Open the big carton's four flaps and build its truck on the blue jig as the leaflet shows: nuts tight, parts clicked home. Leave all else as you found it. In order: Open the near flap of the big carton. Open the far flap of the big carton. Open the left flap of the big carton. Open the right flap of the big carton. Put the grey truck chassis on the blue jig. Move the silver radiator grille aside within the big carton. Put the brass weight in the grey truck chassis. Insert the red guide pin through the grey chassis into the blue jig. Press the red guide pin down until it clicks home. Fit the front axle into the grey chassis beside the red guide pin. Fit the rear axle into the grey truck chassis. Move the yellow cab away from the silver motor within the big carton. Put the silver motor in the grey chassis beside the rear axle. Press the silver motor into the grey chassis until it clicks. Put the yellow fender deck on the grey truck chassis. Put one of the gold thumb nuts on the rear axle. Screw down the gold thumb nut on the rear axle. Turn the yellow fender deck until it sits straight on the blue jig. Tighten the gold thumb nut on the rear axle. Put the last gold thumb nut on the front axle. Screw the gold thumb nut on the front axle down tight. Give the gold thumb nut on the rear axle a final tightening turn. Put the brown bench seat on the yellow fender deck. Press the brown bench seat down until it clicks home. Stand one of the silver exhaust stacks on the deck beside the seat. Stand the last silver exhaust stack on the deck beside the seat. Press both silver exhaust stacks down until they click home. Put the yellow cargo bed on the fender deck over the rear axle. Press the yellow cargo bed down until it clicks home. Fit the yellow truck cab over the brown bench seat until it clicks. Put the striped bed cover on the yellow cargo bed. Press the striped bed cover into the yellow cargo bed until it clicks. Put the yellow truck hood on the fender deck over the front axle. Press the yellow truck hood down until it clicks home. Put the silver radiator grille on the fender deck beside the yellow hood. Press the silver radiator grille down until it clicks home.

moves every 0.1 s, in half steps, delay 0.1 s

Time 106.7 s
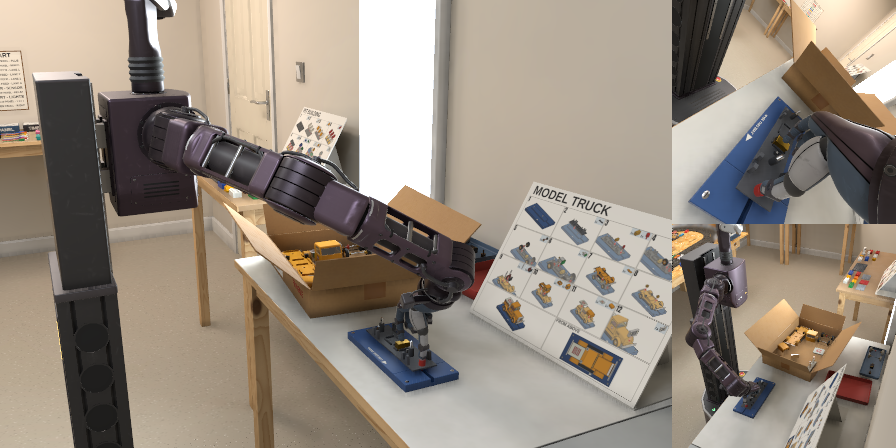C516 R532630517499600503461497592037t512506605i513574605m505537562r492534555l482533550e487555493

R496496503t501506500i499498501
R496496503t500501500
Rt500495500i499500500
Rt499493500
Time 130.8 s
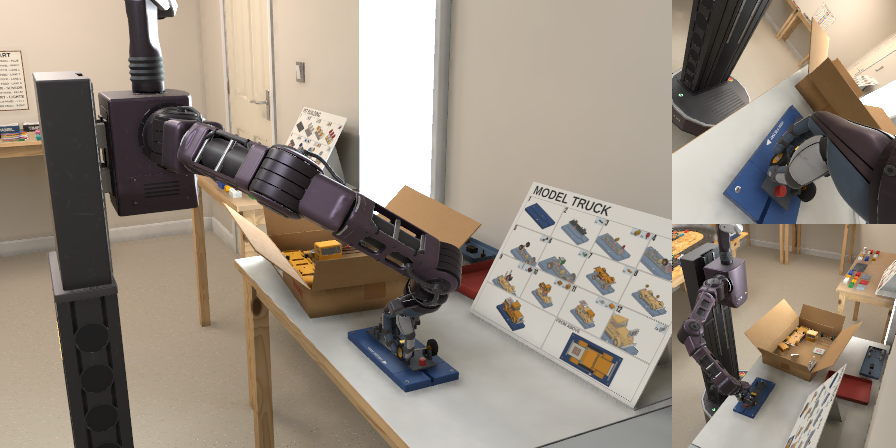C516 R526630511505600503453499588018t512523605i520548604m505558605r492536547l482535542e482551487

R498504500500498498500
R496502501501498496500
hold
R494498501502500498500t499509497m501493498
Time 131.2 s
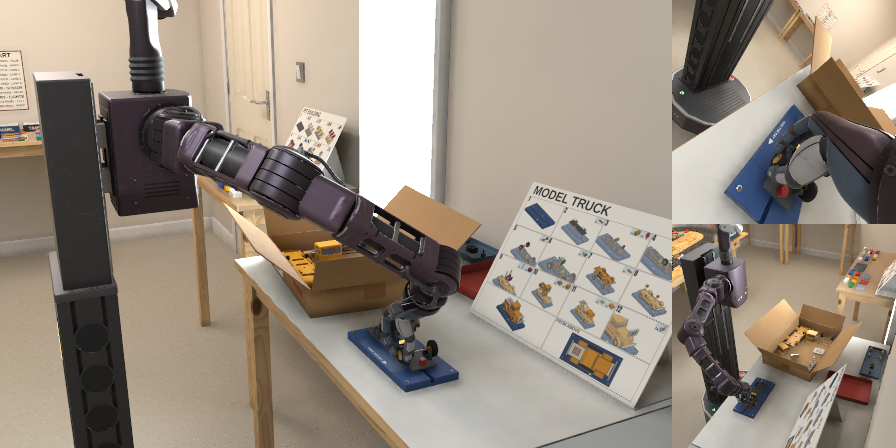C516 R526631510507600504452500588018t512523605i520548604m505558605r492536547l482535542e482552487

hold
R496500501502500498500
R498502500
R498502502500500498500
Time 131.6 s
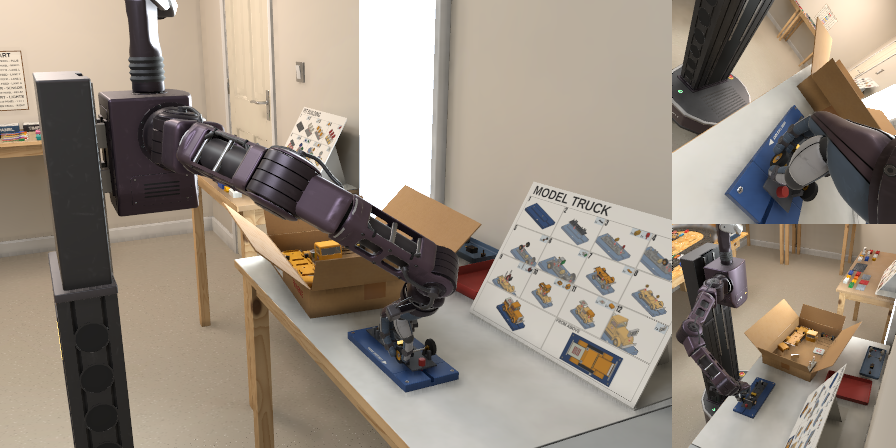C516 R526631510508600505452499588018t512523604i520548604m506558606r492536547l482535542e481551486

R498504502499500496500
R498504502501500496500
R498506502
R500506502502500498500
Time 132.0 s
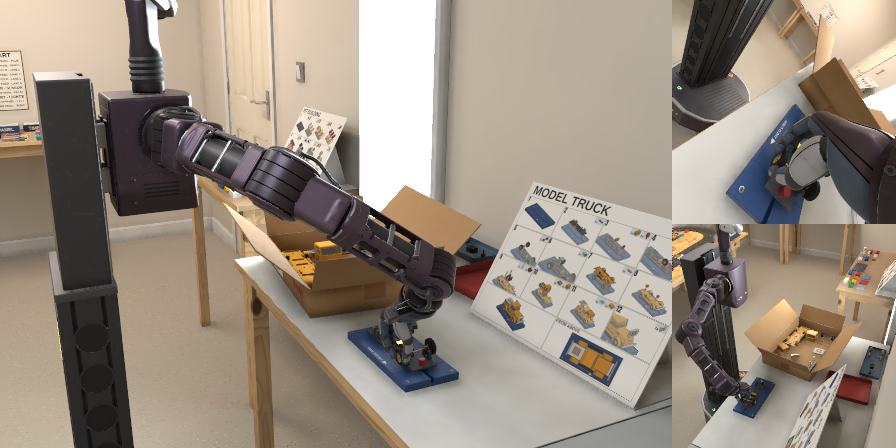C516 R526632510510599505452500588018t512523604i520548604m506558606r492536547l482535542e480552486

R500506502501500496500
R498504502
R498502502
R498502502
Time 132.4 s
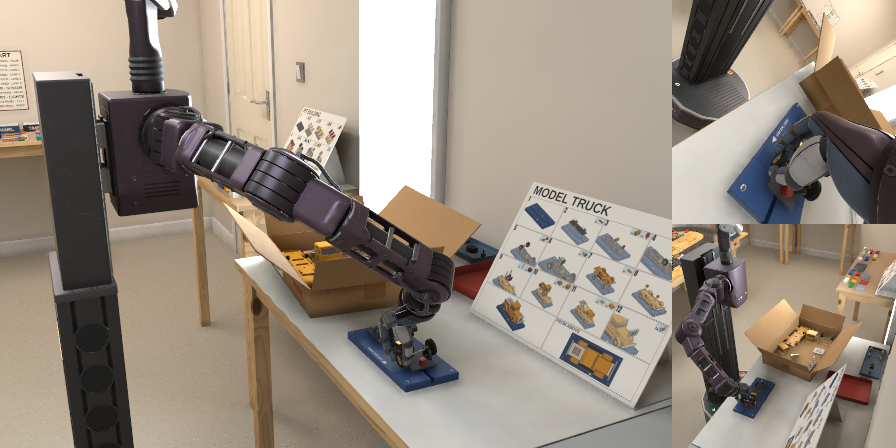C516 R526633510512599506452500588018t512523604i520548604m506558606r492536547l482535542e480552486

hold
hold
hold
Rt500504499m500496499
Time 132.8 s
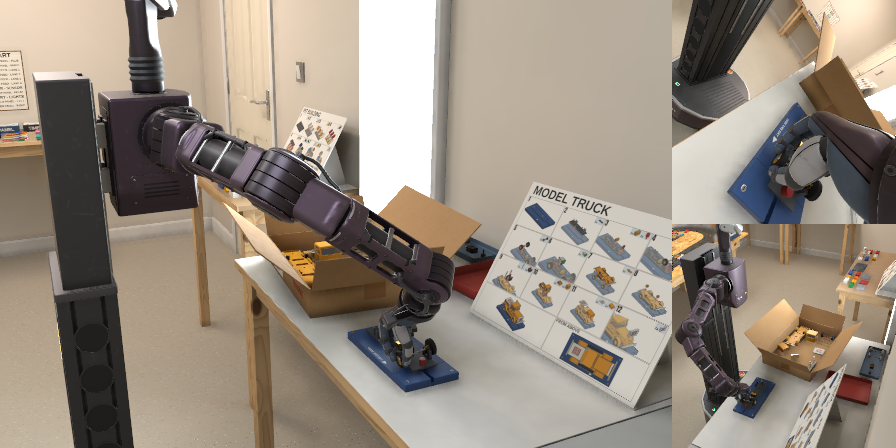C516 R526633510512599506452500588018t512523604i520548604m506558605r492536547l482535542e480552486

R498498502t500499500m500499500
Rt500498500i500502500m500502500
Rt500496500i500505500m500505500
Rt500493500i500512501m500508500r500500501l500500501
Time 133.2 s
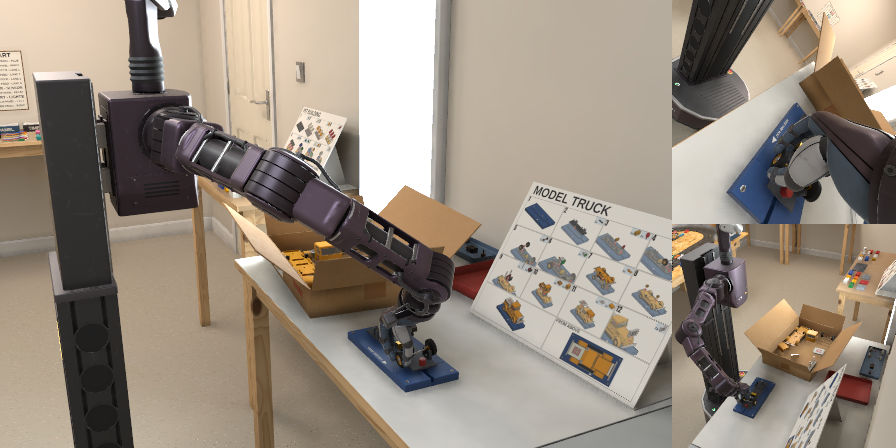C516 R526633510512599506452500588021t512520604i520549604m506559606r492536547l482535542e480552486

R498496502t500492500i500512501r500497503l501498504
R498486502t500495500i500510501m500502499r500498505l500499503
R500474502t500499500i500506501r500499503l501499505
R498468500r500500502
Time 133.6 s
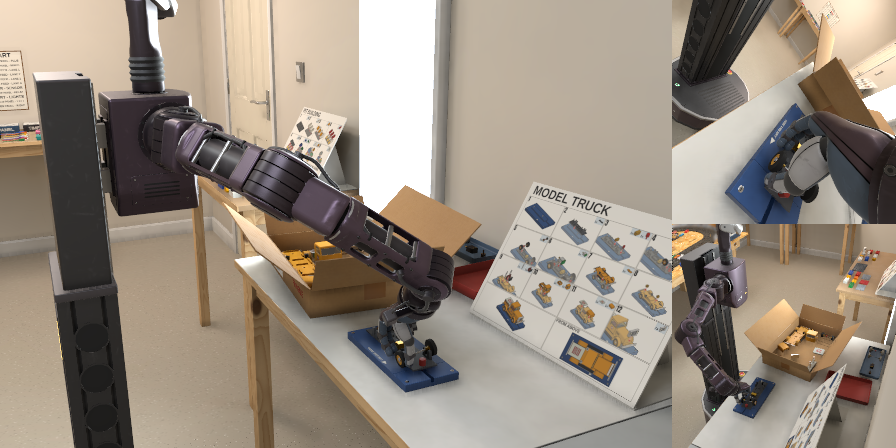C516 R526631511512599506452500588038t512513604i520562605m506565605r492534550l482534546e480552486

R498470500r500501503l500499503
R498480502l500499502
R498490502r500501503l500500501
Rr500500502l500500501
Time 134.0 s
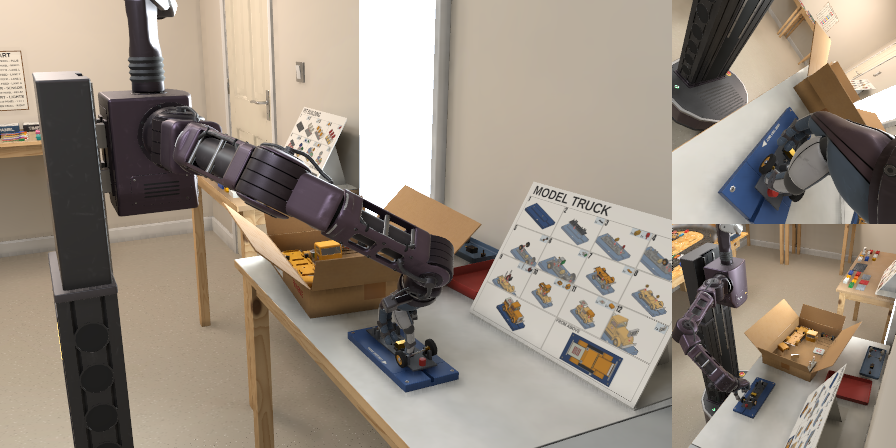C516 R526626510512599506452500588037t512514604i520564605m506565605r492535554l482533549e478550484

hold
hold
R500486502500504502500t500499500i500501500r500499501
R500474502498508502500
R500480502499510504500
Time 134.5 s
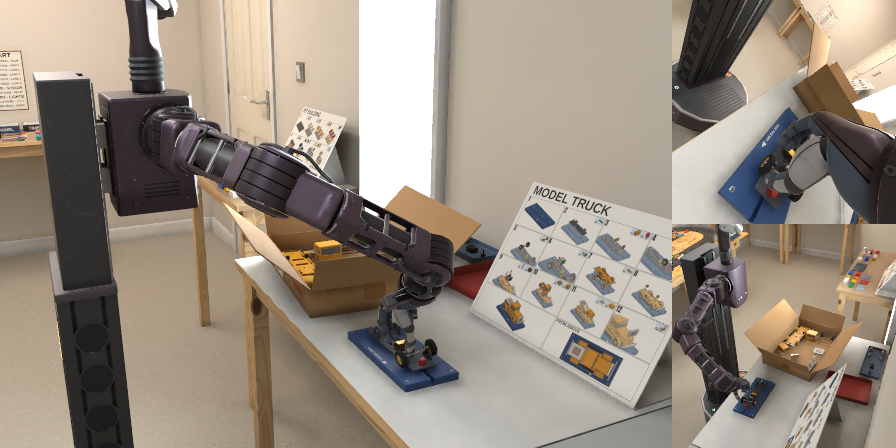C516 R526625510512599506453500588037t512514604i520564605m506565605r492534555l482533550e477550483

R500494502499510504500
R500502502498506502500
hold
hold
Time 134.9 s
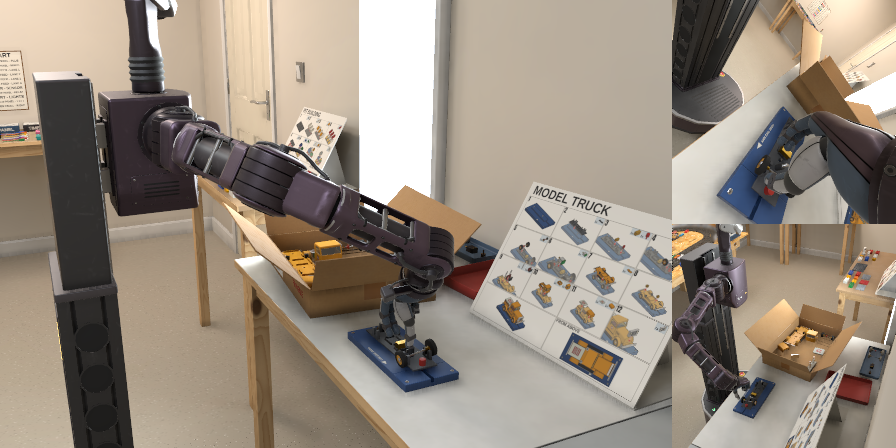C516 R526623510509599504459500591039t512514604i520565605m506565605r492534556l482533550e476549483

R498500502
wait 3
R498504502
R500512500498500502500
R500526500
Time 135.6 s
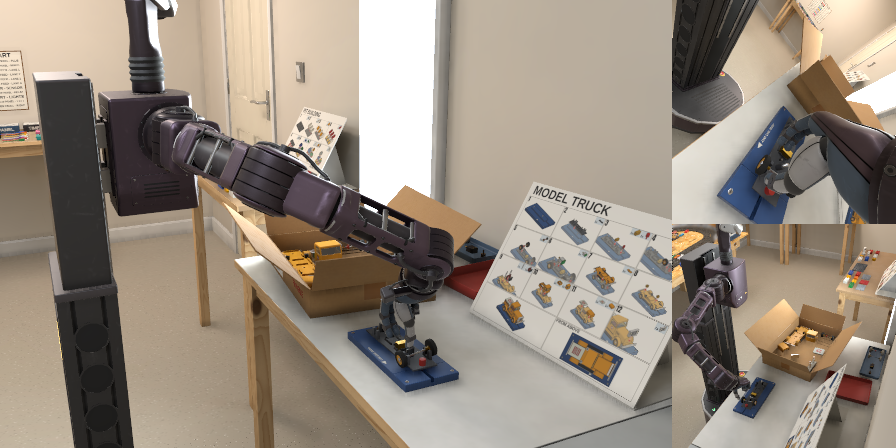C516 R526624510510599504459500591039t512514604i520565605m506565605r492534556l482533550e476549483

R498536502
R498534502
R498526502
R498514500
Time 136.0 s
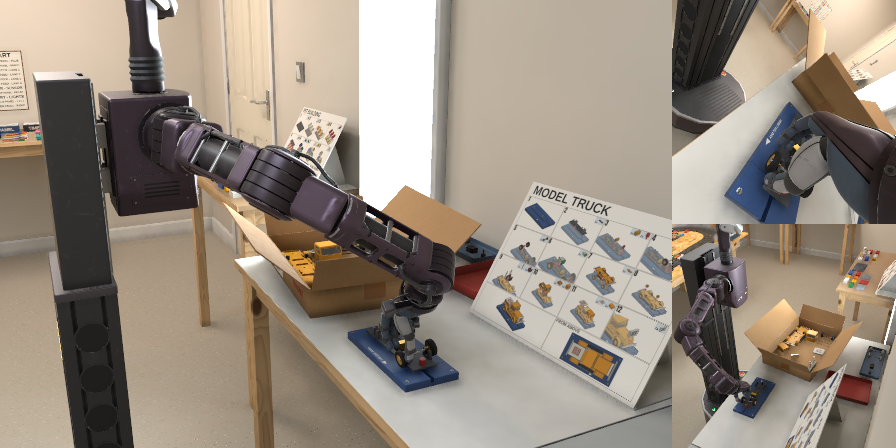C516 R526630510508600504459500591039t512514604i520565605m506565605r492534556l482533550e479551485

R498504500
hold
hold
Rt500505500i500495500m499496500
hold
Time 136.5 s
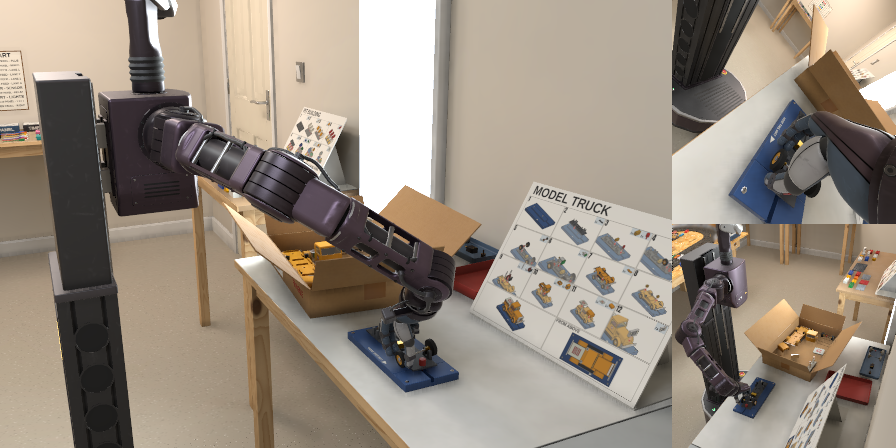C516 R526632510508600504459500591038t512514604i520565605m506565605r492534556l482533550e480552486

Ri500495500m500496500
Rt500504500i500495500m500496500
Rt500504500i500495500m500496500
Ri500495500m500501500
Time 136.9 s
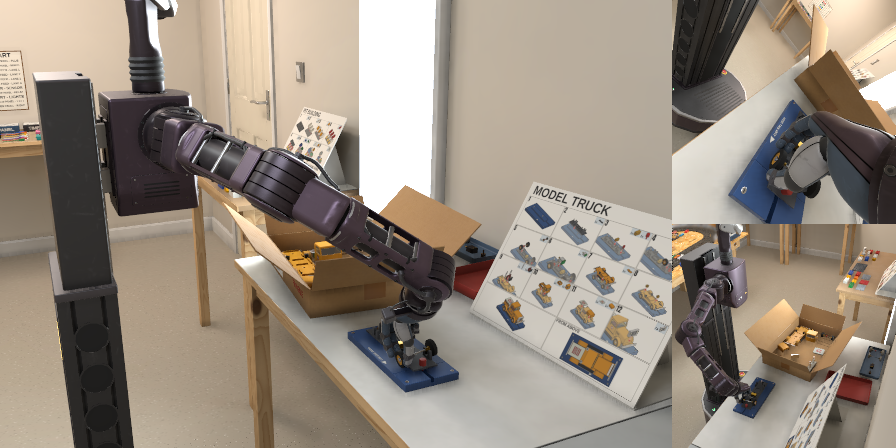C516 R526632510508600504459500591028t512519604i520558605m505560605r492534556l482533550e480552486

Rt500504500i500499500
Rt500502500i500498500m500498500r500500499
Rt501507499i499496499m500495500r500500498l501500498
R498500502t501503499i500497499m500496500r500500497
Rt501504499m500497499
